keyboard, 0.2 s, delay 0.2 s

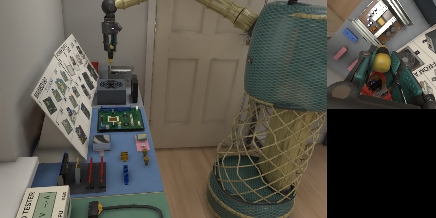R -283 435 1606, 1 100 0, -75 0 -66, 29. Base. Camera 638, 3 45 89, 100 -7 0

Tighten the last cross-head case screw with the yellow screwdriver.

> d1 s3 e23 x27
